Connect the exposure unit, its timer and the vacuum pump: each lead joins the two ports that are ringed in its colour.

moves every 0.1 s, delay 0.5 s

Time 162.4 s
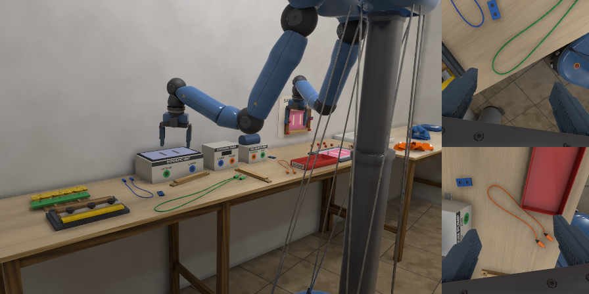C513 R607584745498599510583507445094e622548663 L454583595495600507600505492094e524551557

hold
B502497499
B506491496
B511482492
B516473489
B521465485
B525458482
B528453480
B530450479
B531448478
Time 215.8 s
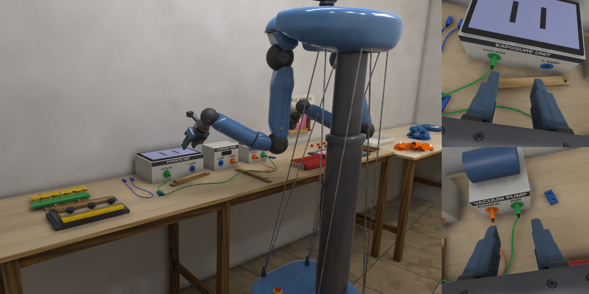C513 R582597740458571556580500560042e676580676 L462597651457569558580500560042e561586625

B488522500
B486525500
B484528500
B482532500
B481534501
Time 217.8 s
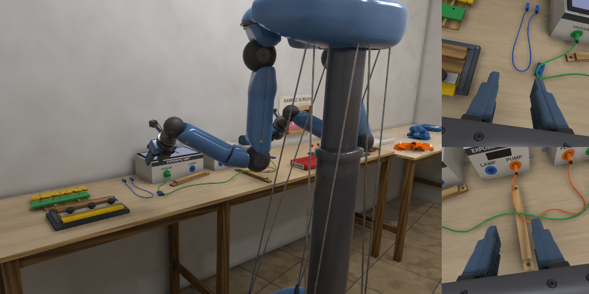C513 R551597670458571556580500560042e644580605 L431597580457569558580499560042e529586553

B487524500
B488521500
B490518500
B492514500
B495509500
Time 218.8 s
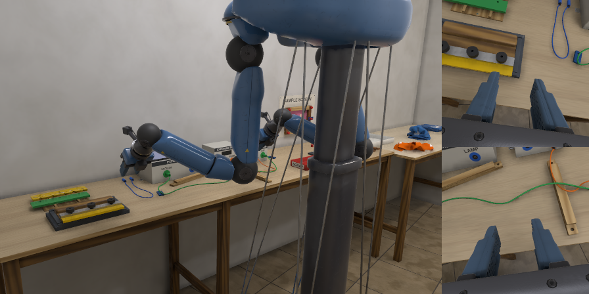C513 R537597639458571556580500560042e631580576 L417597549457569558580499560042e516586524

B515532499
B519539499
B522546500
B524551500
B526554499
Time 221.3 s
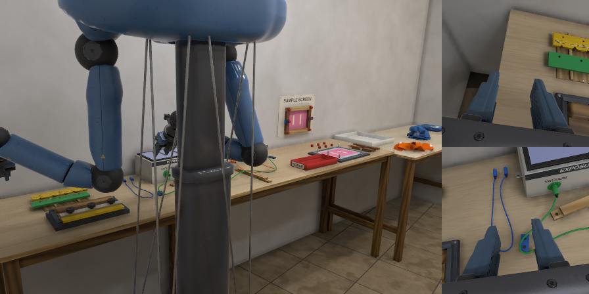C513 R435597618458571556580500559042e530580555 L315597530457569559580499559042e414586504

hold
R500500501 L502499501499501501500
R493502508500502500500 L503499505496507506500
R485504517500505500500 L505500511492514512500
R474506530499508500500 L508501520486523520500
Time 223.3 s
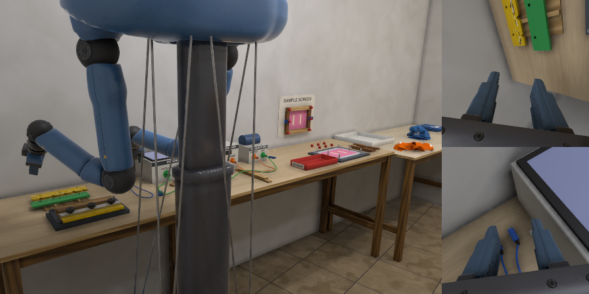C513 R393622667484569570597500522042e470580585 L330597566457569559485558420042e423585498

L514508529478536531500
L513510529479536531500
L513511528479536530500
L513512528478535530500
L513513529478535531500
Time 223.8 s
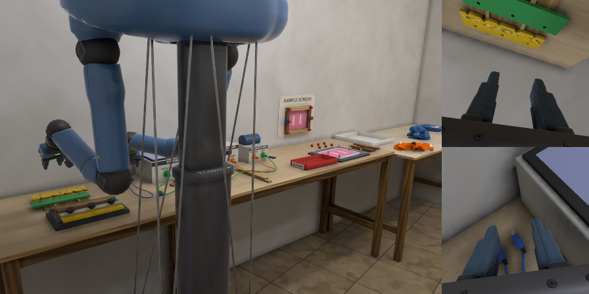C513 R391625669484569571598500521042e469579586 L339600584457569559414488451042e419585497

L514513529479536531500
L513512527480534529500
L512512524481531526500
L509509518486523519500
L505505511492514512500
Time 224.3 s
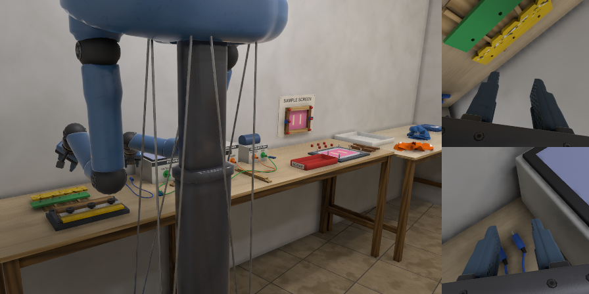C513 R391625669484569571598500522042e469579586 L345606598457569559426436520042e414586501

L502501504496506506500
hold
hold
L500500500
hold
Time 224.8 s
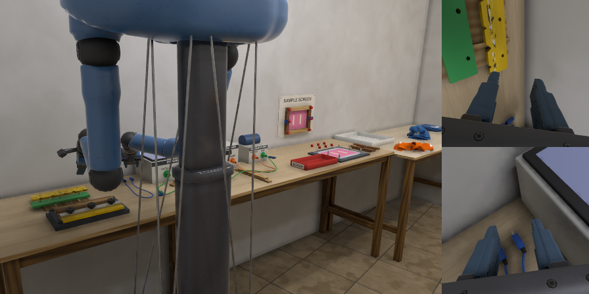C513 R391625669484569571598500522042e469579586 L351613612457568559487431571042e411586506

hold
R500500501
L501500501
hold
R500499500
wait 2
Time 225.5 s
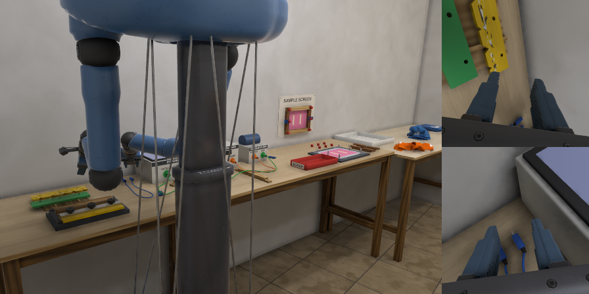C513 R391625669484569571598500522042e469579586 L351613612457568559489431572042e411586506

R500510500500500500489
R500520500
R500526500
R499528500
R499525500499500500500
R499519500
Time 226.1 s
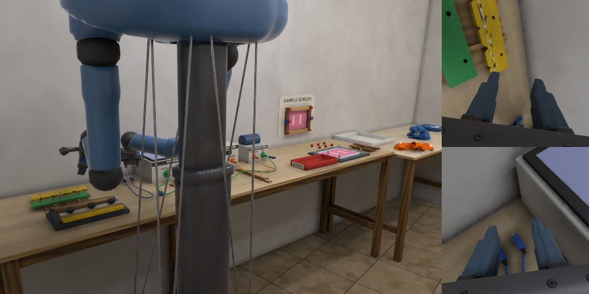C513 R391625669484569571598500522042e468579586 L351613612457568559489431572042e411586507

R500512501
R501508500
R500504500
hold
hold
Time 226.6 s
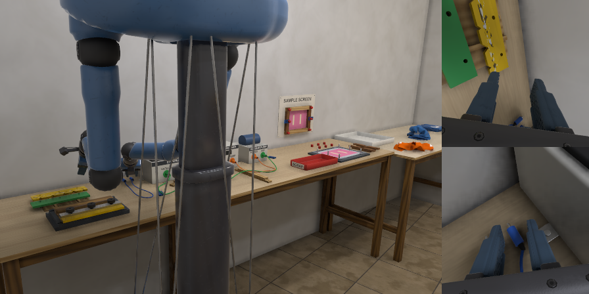C513 R390639669485569571598500521031e465577588 L351613612457568559489431572042e411586507

R500500500500500500469
hold
hold
hold
hold
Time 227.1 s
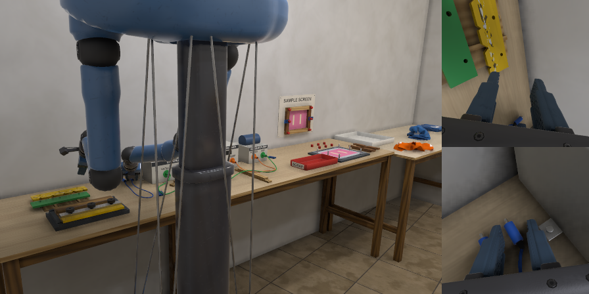C513 R391642669485569571598500521031e465577589 L351613612457568559489431572042e411586507

hold
hold
hold
R503492498 L503499505499503502500
R506482494 L507499512496507506500
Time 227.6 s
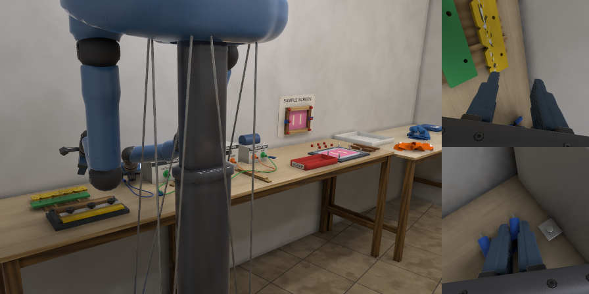C513 R390642669485569571598500521013e465577589 L351613612457568559489431572042e411586507

R512471489 L514499522493512511500
R519463483 L520498531490516514500
R528469475500499500500 L524498536489519516500
R534481469500498500500 L525498538488520518500
R538491466 L525499538488521519500
R539496465500499499500 L525500538488520518500
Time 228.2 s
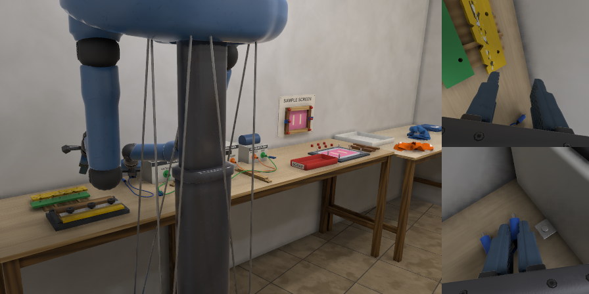C513 R394633666484569570598500522013e470580585 L356612620457568559507437577042e410586510

R539499465499498499500 L524503538489519517500
R539501465 L524507538489519516500
R539502464500499500500 L523514536490517515500
R538501465500498500500 L521519533492514513500
R536501467 L518521527494511510500
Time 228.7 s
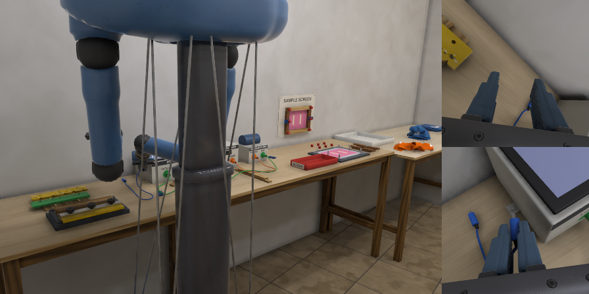C513 R412625650483569570597500524013e493586571 L368612639456567560550463578042e408583526

R532501471500499500500 L514519521495509507500
R523500479 L509514514497506504500
R513500487 L506508508499503502500
R506501494 L502504503499501501500
hold
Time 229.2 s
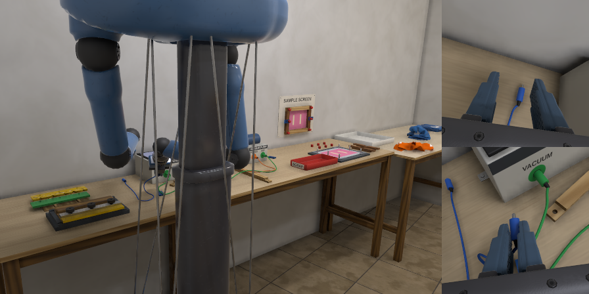C513 R435625629480570569596500527013e519583560 L381622659456566561579496562042e410577543

hold
hold
L500510500500500500482
L499521501
L498527501
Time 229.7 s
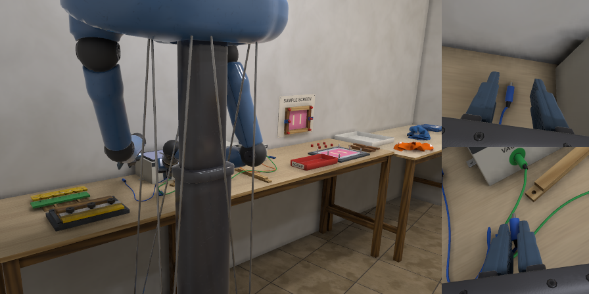C513 R440625624480570569596500528013e528581558 L383625663457567561581500558042e411575548

R500500500499499500500 L499528501
L499524501501501500500
R500499500500500500500 L499519501
L500513501
L500508500
L500504500
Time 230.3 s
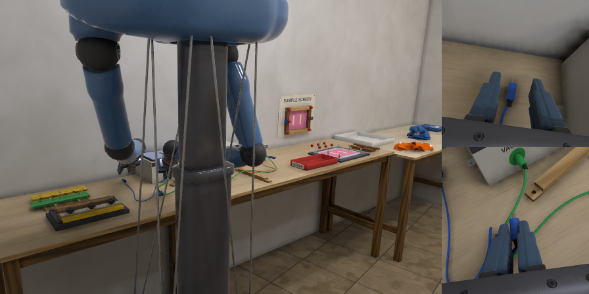C513 R440625624480570568596500528013e528581558 L382634663456567561581500558025e411572551

hold
hold
L500501500499500500476
hold
R500500500
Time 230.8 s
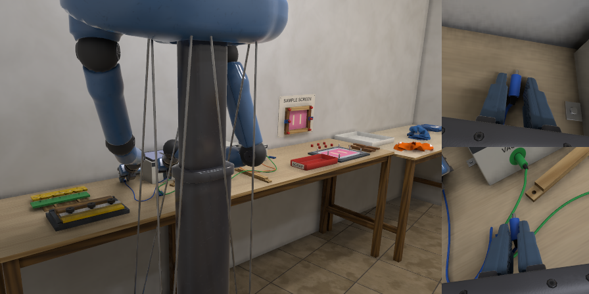C513 R440625624480570568596500528013e528581558 L382642664457566562582500558024e410570555

hold
hold
hold
hold
hold
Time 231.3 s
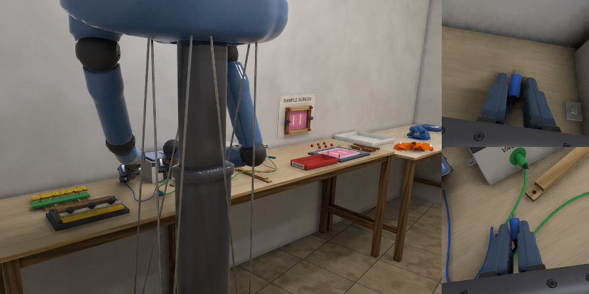C513 R440625624480570568596500528013e528581558 L382642664457566561582500558024e410570555

R499496500 L498489498
R499492500 L496475497500499500500
R499486500 L496459495500498499500
R498480500 L495448492
R497474501 L493442489499497500500
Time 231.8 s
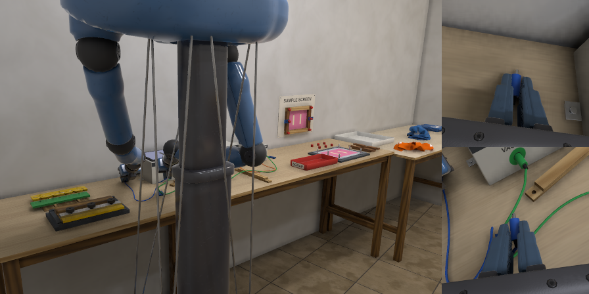C513 R441625624480570568596500528013e528581558 L382642663457566561582500558012e410570555

R496468502 L491440487499495500500
R496466502 L489440485499494499500
R496466502 L487441482499494499500
R494467503 L481447473499493499500
R492467504 L475456463499492499500
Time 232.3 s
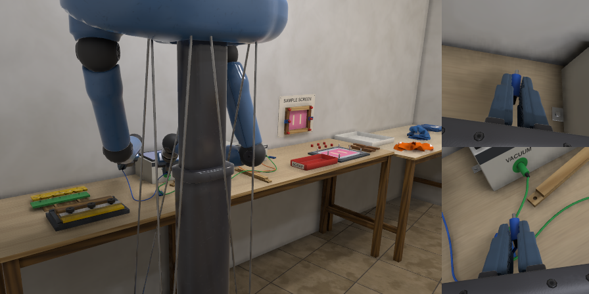C513 R439616624480571568596500528013e527581558 L379619660456567559580500560012e410576545

R488469505 L470467455498491499500
R483471506 L466475450498491499500
R479478509 L464482447499491500500
R476485510 L464487446499490500500
R478490509500499499500 L465490448499491500500
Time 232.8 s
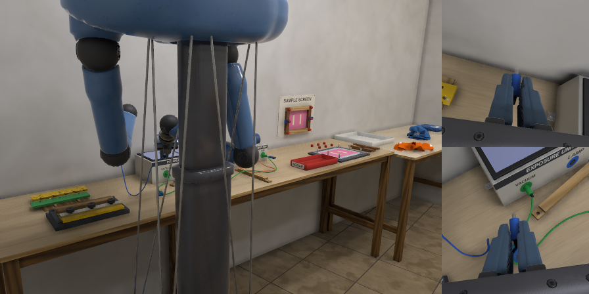C513 R436597626480571568596500528013e519583561 L371589646451569553572499569012e408578541

R483493508 L467490451499492500500
R489495505 L475492462499493500500
R493497503 L484494475499495500500
L492498487
R500499501 L497499496500499501500
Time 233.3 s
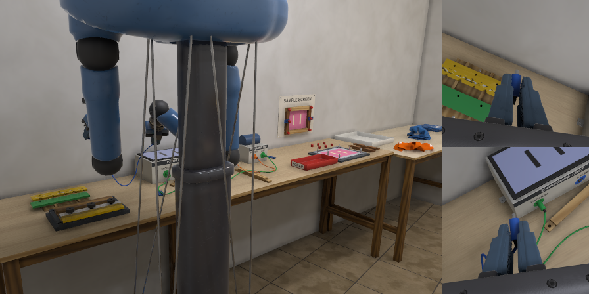C513 R425587630480571568596500529013e501586567 L352579618444571543560499580012e405582528

hold
hold
hold
hold
B499498500
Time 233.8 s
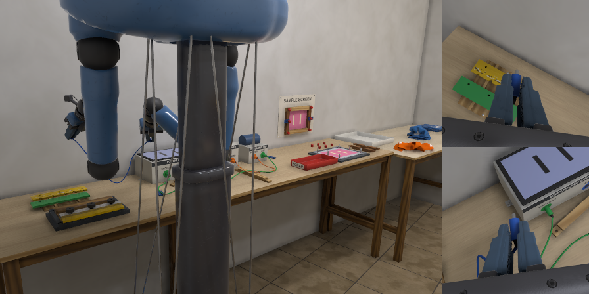C513 R422585632480571568596499529013e497586569 L344577605441571539555500584012e404583524

B498494500
B495489500
B493483500
R503500500500500501500 B491478500
B489474499
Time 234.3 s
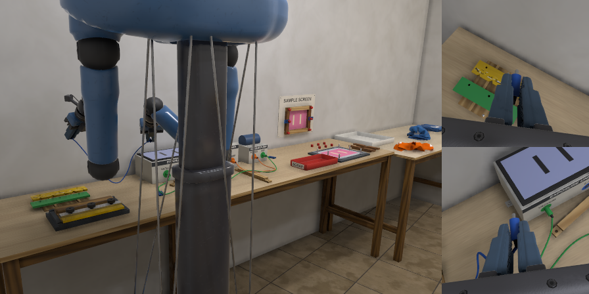C513 R422585632480571568596499529013e497586569 L344577605441571539554500584012e404583524

B487470499
R500499500 B486466500
B485463500
B483460499
B482458499
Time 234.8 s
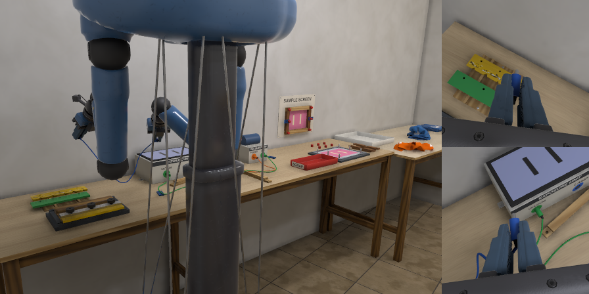C513 R432585635480571568596500529013e508586571 L355577608441571539555500584012e415583526

B481456500
B481454500
B480452499
B480451499
B480451500
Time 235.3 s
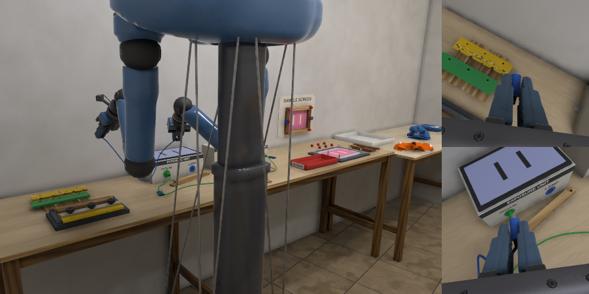C513 R455585640480571568596500529012e530586577 L378577614441571539555500584012e437583532

B480452500
B480454499
B481455499
B482457499
B483459500
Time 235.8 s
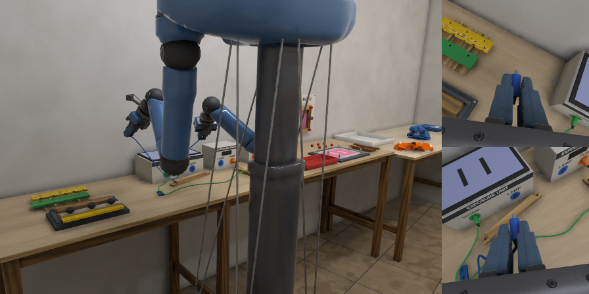C513 R483585648480571568596500529012e559586584 L406577621441571539555500584012e465583539

B484462500
B485466500
B487470499
B489474499
B491478500
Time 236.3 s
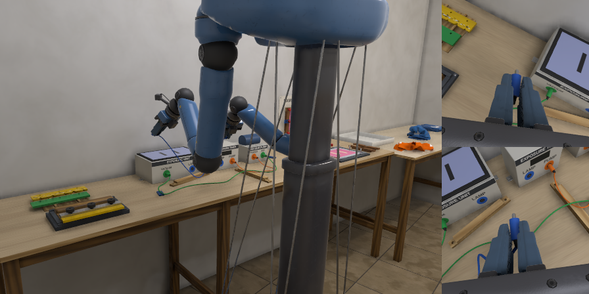C513 R510585654480571568596500528012e585586590 L433577628441571539555500583012e492583546

B493483500
R499500500 B495487500
B497492500
hold
hold
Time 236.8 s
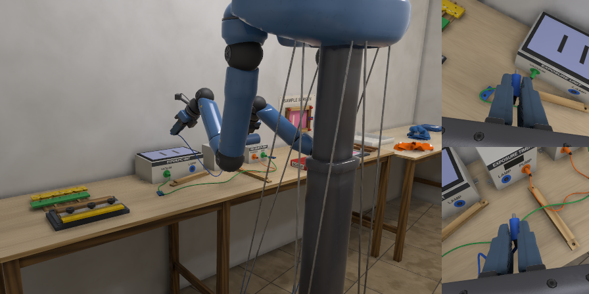C513 R527585658480571568596500528012e602586594 L450577632441571539555500583012e509583550

hold
hold
hold
hold
hold
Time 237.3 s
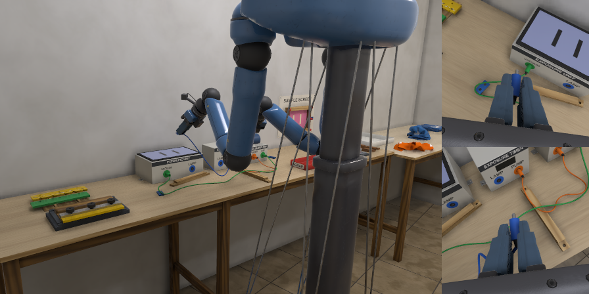C513 R531585659480571568596500528012e606586595 L454577633441571539555500583012e513583551

hold
R497506506501499499500 L504507505501501499500
R494513513502497497500 L509516512502503498500
R490522523502494495500 L516528522504505497500
R487530532503492494500 L521537529506507495500
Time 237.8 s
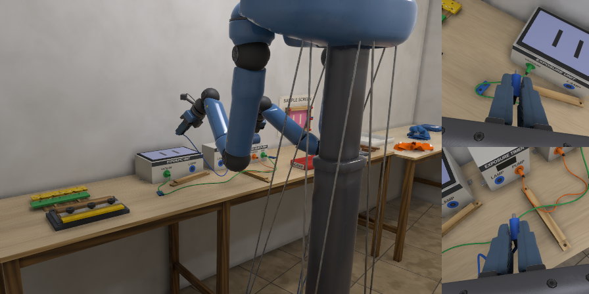C513 R531585659480571568596500528012e606586595 L454577633441571539555500583012e513583551

R486535537504491493500 L524541533506508495500
R485536537505491493500 L525541533507508495500
R484536537505491493500 L525542533507508495500
R485536537504491493500 L524542533507508495500
R484534535504492493500 L522541534508508495500
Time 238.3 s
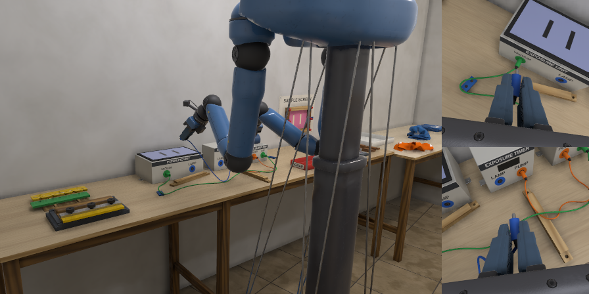C513 R526597671479569569592491537012e604586596 L461591644449571548562491578012e515584548

R484532533504492494500 L517540534508508495500
R484528530504493495500 L508536532507507496500
R484525527503495496500 L499530530506505497500
R484521523502496496500 L491524526505504498500
R485518520502496497500 L486519522504504498500
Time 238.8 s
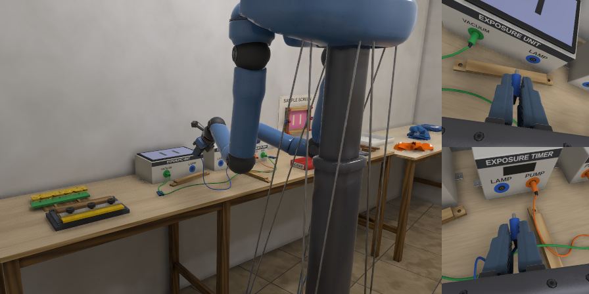C513 R518615689478567571584476549013e596585602 L473612661462568563570477568012e516584548

R489512514501497498500 L488513516
R493507508501499499500 L493507510501501499500
L497503504501501500500
R500500500
hold
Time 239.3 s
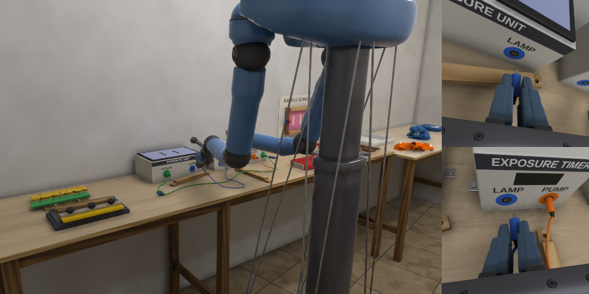C513 R509628704476565572576467555013e586581612 L472628676472563573575467557012e512581558

hold
hold
hold
L501500501
hold
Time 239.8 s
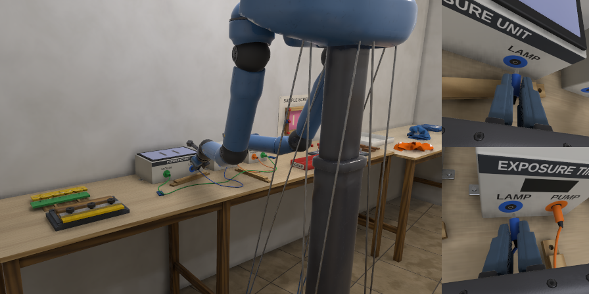C513 R507630706476565572576466556013e583580614 L470630679473562574575466556012e511580561

hold
hold
R499504502 L500504502
R499508503500499499500 L499508503
R499508504 L498507504
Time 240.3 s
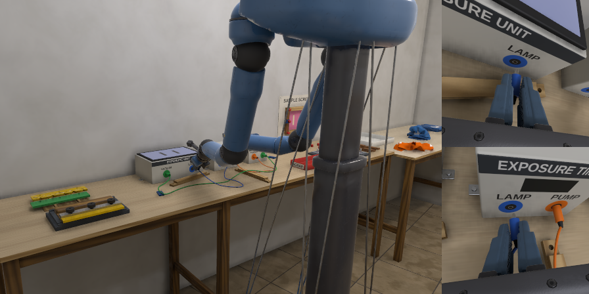C513 R507630706476565572576466556013e583580614 L470630679473562574575466556012e511580561

R498506504 L497505504
R498503504 L498503504
R498502503 L498502504
R497500503 L497501504
R497500504 L497500504
R496499505 L497500504
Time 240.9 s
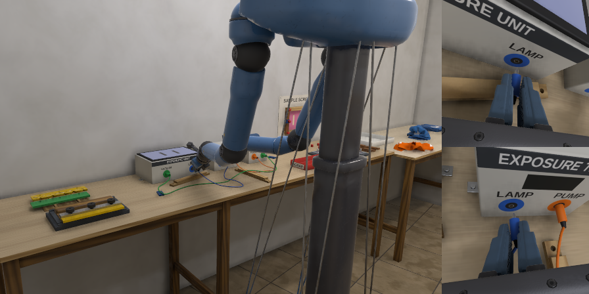C513 R507633708476565572575465556013e582579616 L469633681473562574575466556012e510579564

R496500505 L496499505
R496500506 L495499506
R495500507 L494499507
R494500509 L493499509
R493500511500500501500 L492499511
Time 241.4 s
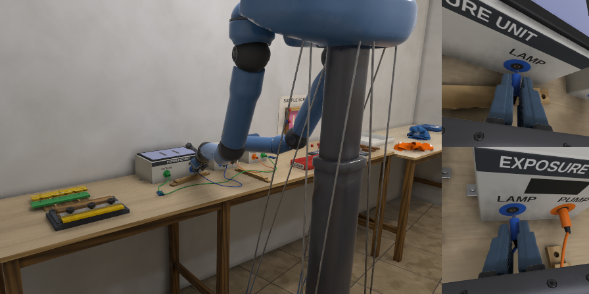C513 R505634710476565572575465556013e579578618 L468634683474562574575466556012e508577567

R492500513 L490499514
R491500513 L489499515
L490499513
hold
hold
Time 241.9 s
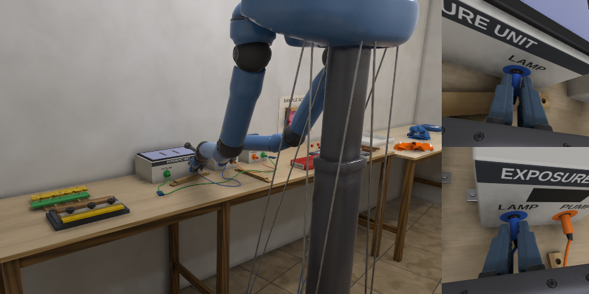C513 R504634712476566572575465556012e576576621 L467634685474563573575466556012e507576570

R494499508 L494499508
R497499504 L497499504
R500499501 L500499501
R502499498 L502499498
R502499498 L502499498
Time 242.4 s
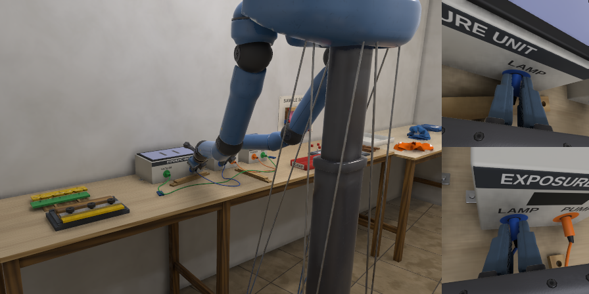C513 R503634712477567571575466556012e575575622 L466634685475564573575466556012e506575572

hold
hold
R501499499500500500521 L501499499500500500521
R500499500 L500499500
hold
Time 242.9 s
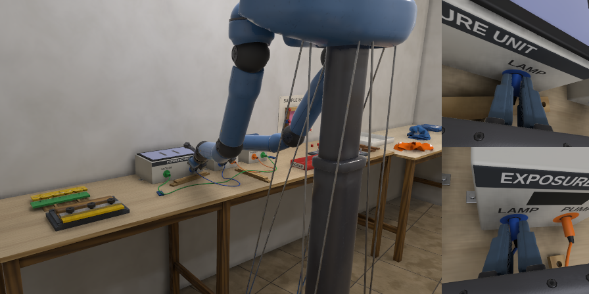C513 R503634712476565572575466556012e578577620 L466634685474562574575466556012e507576569

R501498499 L501498499
R502493496 L503492496
R504485493500500500504 L505485493500500500504
R508475489500501501500 L507475489500500501500
R511466485500502502517 L511466484499499502517
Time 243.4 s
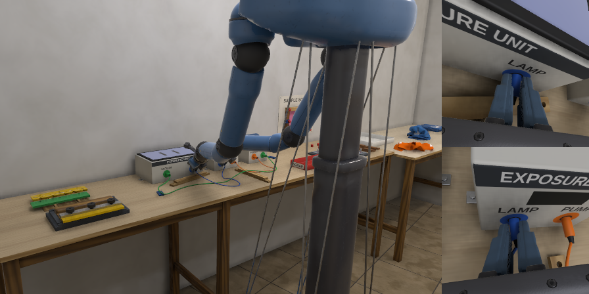C513 R503634712476565572575466556016e577577620 L466634685473562574575466556013e507576570

R516457478498503506500 L515458477497497505500
R520451473496505510522 L518452472495495509522
R521450471496507511500 L519450470494494511500
R519454473496507511512 L517453472495494510511
R514467480497506508500 L512466479496496507500
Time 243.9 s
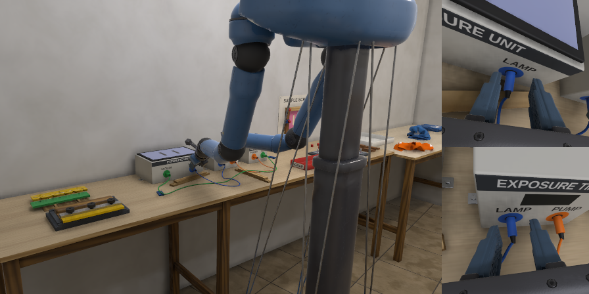C513 R506626708476565572576467556044e583580614 L468626682473562573576467556044e511580562

R509480488498504505500 L508479487497498505500
R503491495 L503490495
L500498500500499501500
hold
hold
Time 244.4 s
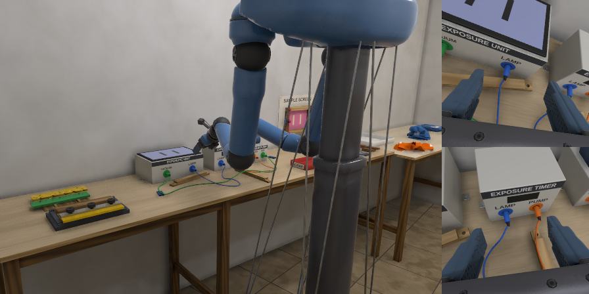C513 R517600694471565570586485549080e594584605 L478600667456562565574484565079e517583552

R501499500
hold
L500499499
hold
hold
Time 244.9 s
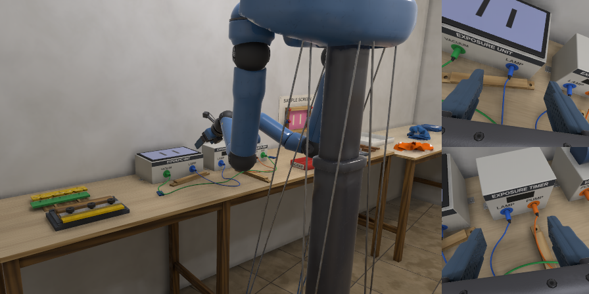C513 R518597692471565570587488547080e595584604 L479597665453562563573487567079e518583552

hold
hold
hold
hold
hold
